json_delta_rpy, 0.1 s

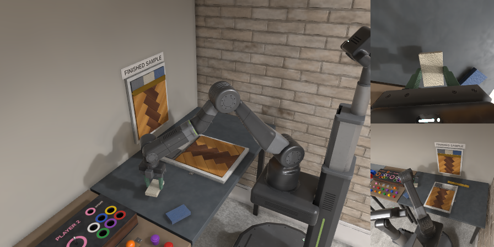R 534 385 70, 0 0 -100, -97 -26 0, 55. Base. Camera -152 1126 946, 49 -72 -49, -84 -54 -5

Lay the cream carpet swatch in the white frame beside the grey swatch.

{"arm": {"position": {"x": 6.1, "y": -21.7, "z": 2.4}, "rotation": {"roll": 0.0, "pitch": 0.0, "yaw": 9.0}, "grip": 0.45}}
